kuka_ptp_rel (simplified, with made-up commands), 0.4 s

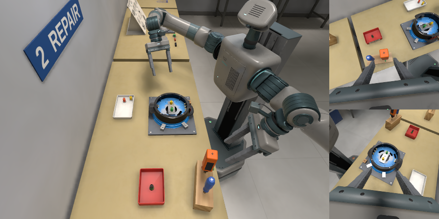R joints 102 63 -80 126 -60 71 -23, 456 -172 215, 1 57 -82, 100 -3 0, 91. L joints 128 84 -91 123 -70 94 -170, 451 416 273, 35 -23 -91, -56 -83 -1, 70. Torso joints 575. Base. Camera 809 615 839, -29 -61 -74, -92 40 3

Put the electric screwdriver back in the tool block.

END
